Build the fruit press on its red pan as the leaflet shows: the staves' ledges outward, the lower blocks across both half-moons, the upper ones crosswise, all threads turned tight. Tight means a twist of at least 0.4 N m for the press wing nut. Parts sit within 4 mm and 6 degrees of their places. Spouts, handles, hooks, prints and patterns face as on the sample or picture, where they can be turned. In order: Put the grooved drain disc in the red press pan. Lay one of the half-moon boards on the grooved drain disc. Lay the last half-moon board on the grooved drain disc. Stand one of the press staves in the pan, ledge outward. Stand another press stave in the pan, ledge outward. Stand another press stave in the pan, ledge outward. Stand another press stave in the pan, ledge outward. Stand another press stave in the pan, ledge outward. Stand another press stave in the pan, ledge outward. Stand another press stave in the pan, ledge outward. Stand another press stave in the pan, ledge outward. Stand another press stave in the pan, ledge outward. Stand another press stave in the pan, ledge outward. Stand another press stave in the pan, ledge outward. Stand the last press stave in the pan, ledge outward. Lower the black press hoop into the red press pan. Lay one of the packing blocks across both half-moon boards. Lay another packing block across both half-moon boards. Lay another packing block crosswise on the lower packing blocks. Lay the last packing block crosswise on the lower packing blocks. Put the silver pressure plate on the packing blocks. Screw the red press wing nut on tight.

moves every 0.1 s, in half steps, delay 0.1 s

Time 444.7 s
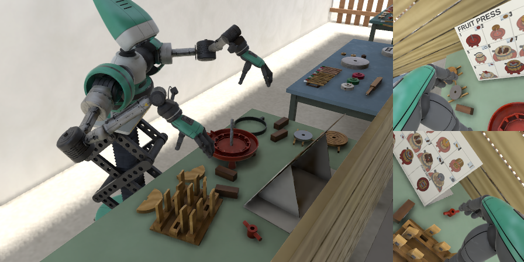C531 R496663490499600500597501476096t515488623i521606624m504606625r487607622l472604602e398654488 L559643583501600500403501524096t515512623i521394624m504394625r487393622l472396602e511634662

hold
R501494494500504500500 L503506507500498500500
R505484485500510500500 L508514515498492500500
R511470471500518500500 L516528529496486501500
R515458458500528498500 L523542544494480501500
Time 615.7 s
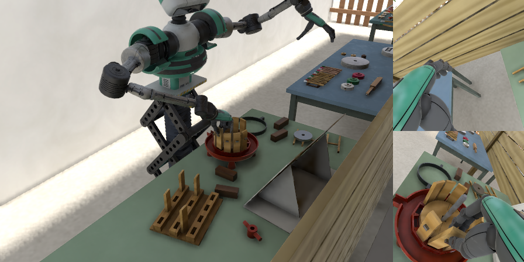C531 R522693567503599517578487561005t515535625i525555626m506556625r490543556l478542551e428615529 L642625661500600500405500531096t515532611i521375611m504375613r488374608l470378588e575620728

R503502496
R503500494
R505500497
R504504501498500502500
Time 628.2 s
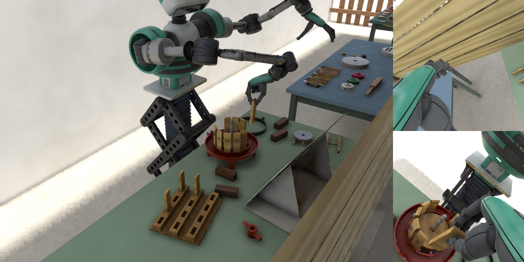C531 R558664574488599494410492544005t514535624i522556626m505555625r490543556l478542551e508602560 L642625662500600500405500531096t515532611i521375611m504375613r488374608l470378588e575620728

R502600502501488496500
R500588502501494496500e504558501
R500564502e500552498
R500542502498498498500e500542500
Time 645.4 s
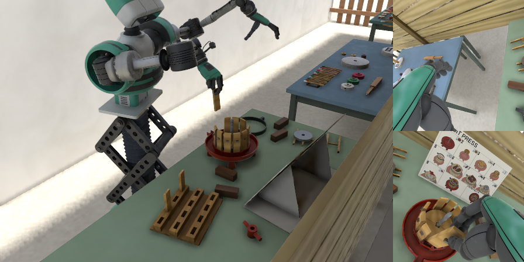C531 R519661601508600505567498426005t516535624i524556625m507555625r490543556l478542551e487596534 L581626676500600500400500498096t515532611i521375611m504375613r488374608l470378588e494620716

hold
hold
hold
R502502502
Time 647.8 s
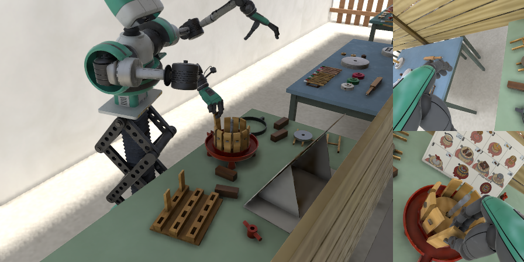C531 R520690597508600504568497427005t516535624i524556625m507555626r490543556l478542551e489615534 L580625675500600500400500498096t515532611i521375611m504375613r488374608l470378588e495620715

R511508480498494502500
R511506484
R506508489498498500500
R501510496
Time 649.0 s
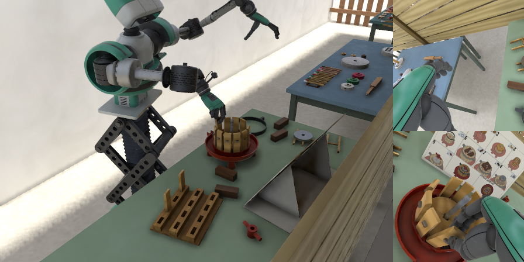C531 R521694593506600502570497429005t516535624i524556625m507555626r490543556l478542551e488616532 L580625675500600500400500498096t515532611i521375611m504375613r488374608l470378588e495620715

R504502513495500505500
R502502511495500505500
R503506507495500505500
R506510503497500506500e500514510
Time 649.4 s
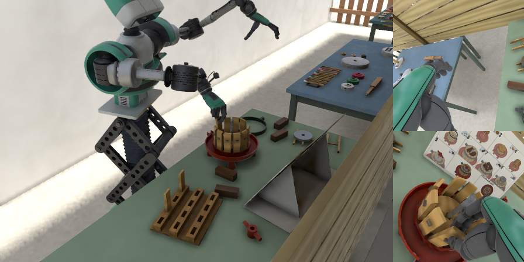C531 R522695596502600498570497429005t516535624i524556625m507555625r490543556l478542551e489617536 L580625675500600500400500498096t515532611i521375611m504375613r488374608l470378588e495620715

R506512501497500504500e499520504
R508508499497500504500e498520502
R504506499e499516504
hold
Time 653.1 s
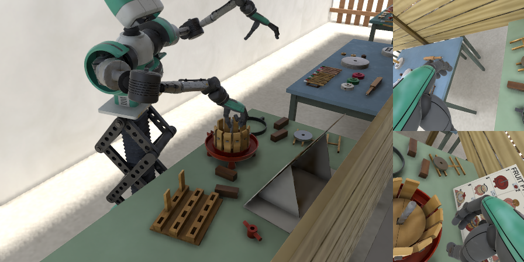C531 R537681556502600499594498533030t515525624i524569625m507569626r490540566l479539560e456604490 L580625675500600500400500498096t515532611i521375611m504375613r488374608l470378588e494620716

R495512444500446498500
R496510449500448498500
R490512450500446500500e473548481
R486512451500444500500
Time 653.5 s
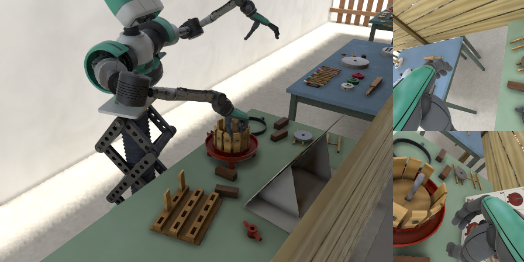C531 R536684546503600500579497562030t515525624i524569625m507569626r490540566l479539560e451605486 L580625675500600500400500498096t515532611i521375611m504375613r488374608l470378588e494620716

R477514452502444500500
R475512455502444500500
R470512459502442500500
R466512460500442500500
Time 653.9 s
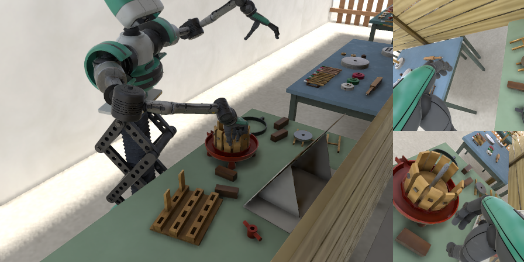C531 R531687535502600503545497589030t515525624i524569625m507569626r490540566l479539560e447617484 L580625675500600500400500498096t515532611i521375611m504375613r488374608l470378588e495620715

R462512461500442500500e504510503
R459512463500444500500
R455512466500444500500
R451514468498444502500
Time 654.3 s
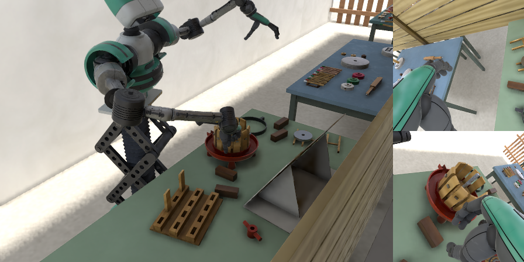C531 R523689527501600504506496600030t515525624i524569625m507569626r490540566l479539560e447619484 L580625675500600500400500498096t515532611i521375611m504375613r488374608l470378588e494620715

R448514469498444502500
R444514473498444502500e502500500
R437514476498444502500e496496497
R435514475498444502500e490496496
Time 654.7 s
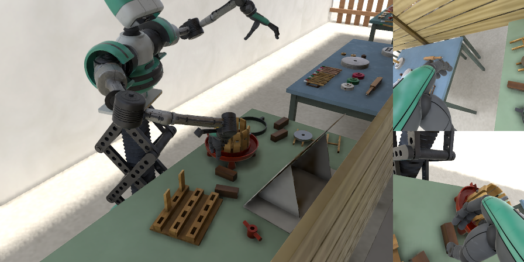C531 R512692521499600504466496594030t515525624i524569625m507569626r490540566l479539560e446620484 L580625675500600500400500498096t515532611i521375611m504375613r488374608l470378588e495620715

R431516479498444502500e487498494
R428514480500444502500e481498493
R424516482498444502500e475496490
R426514482498444500500
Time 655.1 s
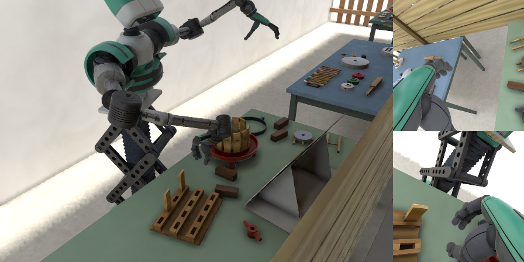C531 R499695517498600503436496577030t515525624i524569625m507569626r490540566l479539560e444620483 L580625675500600500400500498096t515532611i521375611m504375613r488374608l470378588e495620715

R432514485498450502500
R441510486498456502500e479490493
R455508491498466502500
R469506493500478502500
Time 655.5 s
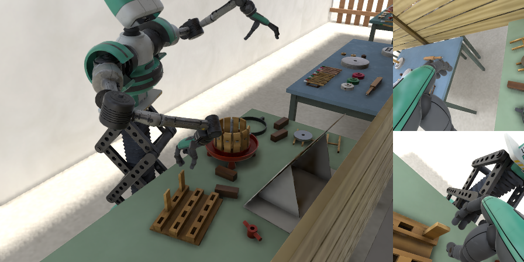C531 R485697514497600501413496549030t515525624i524569625m507569626r490540566l479539560e438619481 L580625675500600500400500498096t515532611i521375611m504375613r488374608l470378588e495620715

R485502495500488502500
R494502499
hold
hold
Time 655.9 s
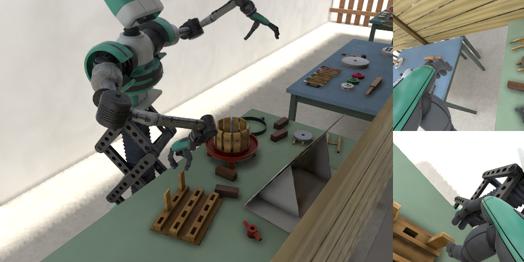C531 R481698513496600501408496539030t515525624i524569625m507569626r490540566l479539560e437618480 L580625675500600500400500498096t515532611i521375611m504375613r488374608l470378588e495620715

R500510500
R500522500500500498500
R500532500
R500534500
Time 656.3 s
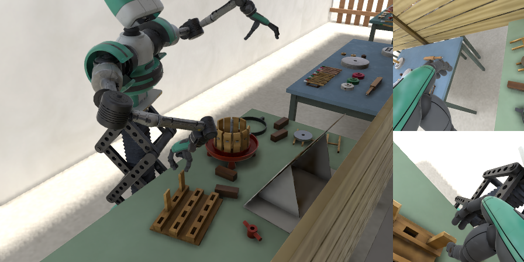C531 R481701513496600501408496539030t515525624i524569625m507569626r490540566l479539560e438620481 L580625675500600500400500498096t515532611i521375611m504375613r488374608l470378588e495620715

R500532500
R500526500
R500514500
hold
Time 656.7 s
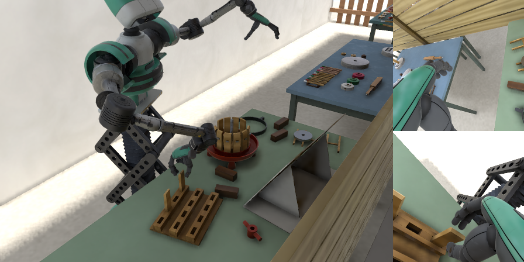C531 R481707513496600501408496539030t515525624i524569625m507569626r490540566l479539560e439621481 L580625675500600500400500498096t515532611i521375611m504375613r488374608l470378588e495620715

hold
Rt500502500i500497500m500496499
Rt500505500i500495500m500494499
R500500500i500495500
Rt500504500i500495500m500495500
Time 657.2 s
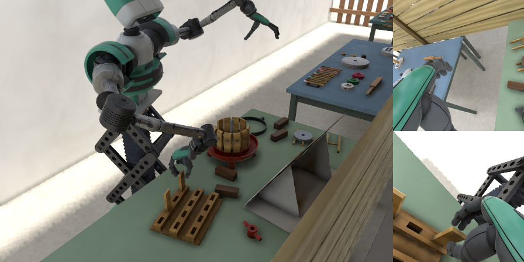C531 R481707513497600501408496539025t515526624i524567625m507566625r490540566l479539560e439622481 L580625675500600500400500498096t515532611i521375611m504375613r488374608l470378588e495620715

Rt500504500i500495500m500496500
Ri500495500m500496500
Rt500504500i500495500m500495500
Rt500504500i500495500
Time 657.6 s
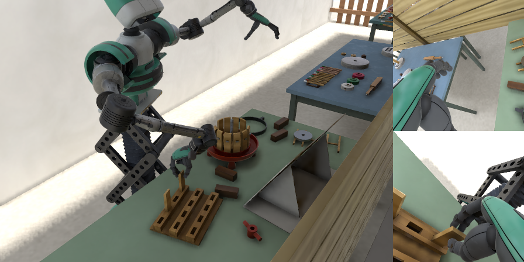C531 R481707513497600501408496539013t515532624i524560625m507560625r490540566l479539560e439622481 L580625675500600500400500498096t515532611i521375611m504375613r488374608l470378588e495620715

Rt500504500i500495500m500495500
Rt500499500m499495500
Rt501509497i499496498m499496498r500500499l500500499
Rt502519493i498492496m499494496r500500497l500500497
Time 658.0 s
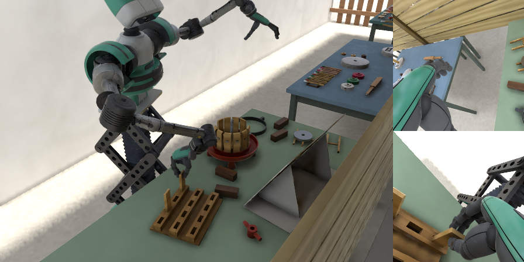C531 R481707513497600501408496539008t515532625i524556626m506555626r490540566l479539560e439622481 L580625675500600500400500498096t515532611i521375611m504375613r488374608l470378588e495620715

R500498500t503528488i497490495m499491494
R500484500t503525490r500500497
R500468500i498488495r500500497l501501498
R500450500m500490495l501501498
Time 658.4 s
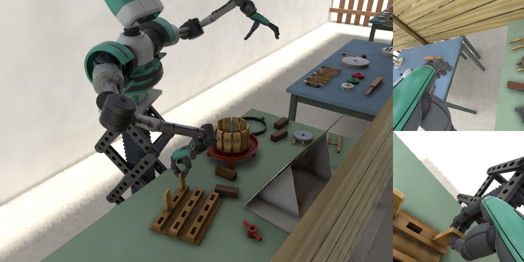C531 R481705513497600501408496539005t515536624i523556625m505556625r490540563l479539557e438621481 L580625675500600500400500498096t515532611i521375611m504375613r488374608l470378588e495620715

R500438502t502523491r500500497l501501498e485472493
R501432506r500500497l500500498
R505432517
R515438543502500500500r500501497l500500498
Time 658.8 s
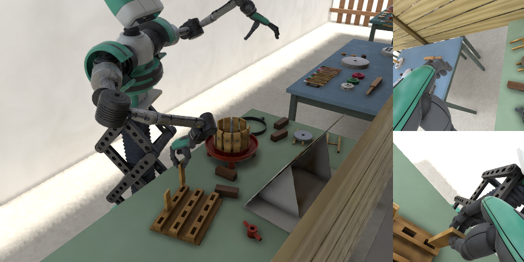C531 R481693514497600501408497539005t515535624i524556625m506556625r490540560l479540554e436616480 L580625675500600500400500498096t515532611i521375611m504375613r488374608l470378588e495620715

R529444570502498498500
R536454587502496498500
R539460596502496498500r500501498l500501499e567486525
R540462600e568486529
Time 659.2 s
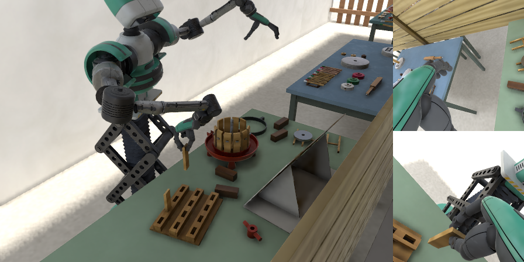C531 R487682528498600502407497538005t515535624i524556625m507556625r490541557l478540552e446614483 L580625675500600500400500498096t515532611i521375611m504375613r488374608l470378588e495620715

R541462598502498498500e571488536
R541462598505496497500e569490540
R539464598505496497500e566488543
R539462598e565488549
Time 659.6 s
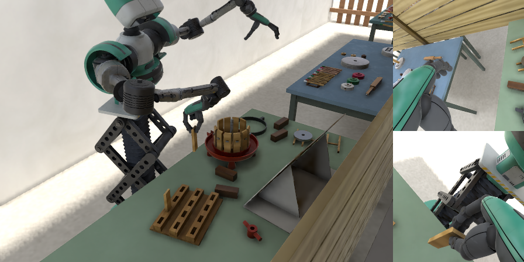C531 R496674549499600504406498535005t515535624i524556625m507556625r490542556l478541551e461611492 L580625675500600500400500498096t515532611i521375611m504375613r488374608l470378588e495620715

R541462598503498496500e566486557
R540462600505496497500e561488561
R539466598505496497500e562490569
R537482595503496496500e556498570
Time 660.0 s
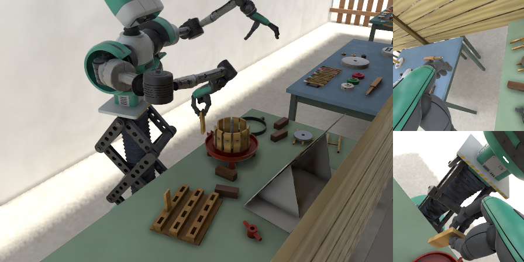C531 R503667567501600505406499534005t515535624i524556625m507556625r490542556l478541551e471609501 L580625675500600500400500498096t515532611i521375611m504375613r488374608l470378588e494620716

R536504587503496496500e548504569
R526546563
R516584537
R508598515502500498500
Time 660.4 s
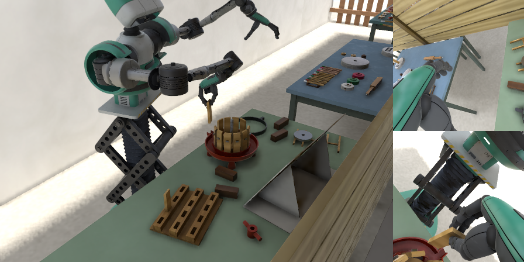C531 R511671585502600506405500531005t515535624i524556625m507556625r490542556l478541551e482613517 L580625676500600500400500498096t515532611i521375611m504375613r488374608l470378588e494620716

R505586507e506538513
R503564505e504524511
R501542504
R499520504
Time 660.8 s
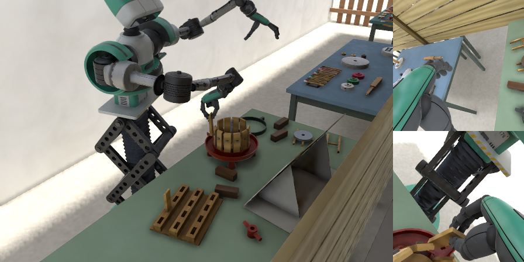C531 R512687587502600507405500531005t515535624i524556625m507556625r490542556l478541551e483620520 L580625675500600500400500498096t515532611i521375611m504375613r488374608l470378588e495620715

hold
hold
R500498498
hold
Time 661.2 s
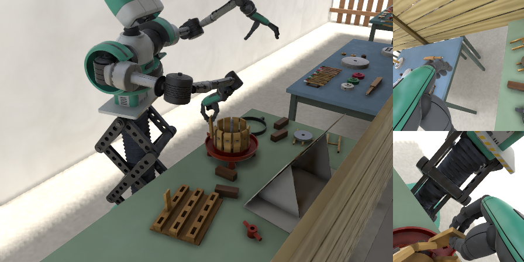C531 R512689588502600507405500531005t515535624i524556625m507556625r490542556l478541551e483620520 L580625675500600500400500498096t515532611i521375611m504375613r488374608l470378588e495620715

hold
R504504499501500496500
R511510496501502492500
R513514494500502490500
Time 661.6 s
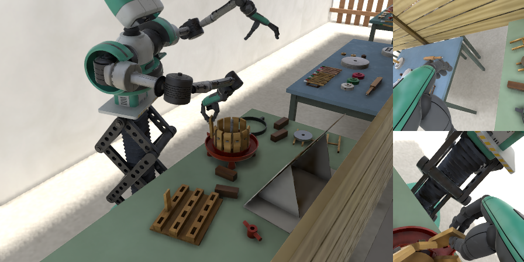C531 R513690587504600508405502531005t515535624i524556625m507556625r490542556l478541551e483620519 L580625675500600500400500498096t515532611i521375611m504375613r488374608l470378588e495620715

R513514496499502492500
R509512497501502494500
R504510499
R500506498
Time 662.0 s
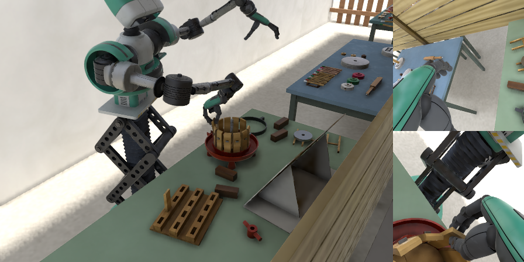C531 R515692587509599508406506533005t515535624i524556625m507556625r490542556l478541551e483621519 L580625675500600500400500498096t515532611i521375611m504375613r488374608l470378588e495620715

R499504496
R497500493
R497500493
R501502496500500502500
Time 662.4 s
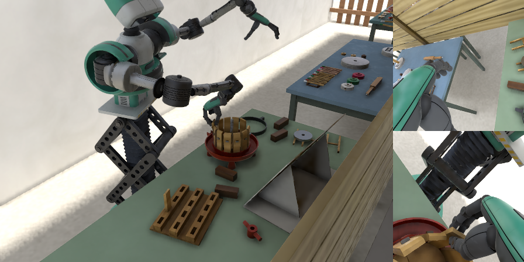C531 R515693586510599508406506533005t515535624i524556625m507556625r490542556l478541551e482622518 L580625675500600500400500498096t515532611i521375611m504375613r488374608l470378588e495620715

R504506501499500506500
R507506505498500512500
R509504508498500514500
R507502509496500513500
